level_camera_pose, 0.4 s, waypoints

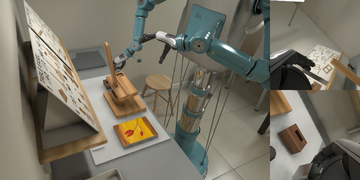R -88 793 1308, -21 94 29, -90 -7 -43, 34, tips 15 22 124, 21 70 125, 4 71 125. L 91 404 822, -50 82 28, 71 57 -41, 96, tips 15 12 123, 21 -106 124, 4 -106 125. Camera 895, 3 60 80, 100 -5 0
R478698577479594529410493457034t500500500i500500500m500500500 L523601455450582528571557459096t500500500i500500500m500500500

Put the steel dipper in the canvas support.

R478678564479594528411494455019t500510498i500492498m500496499 L523601455450582528571557460096
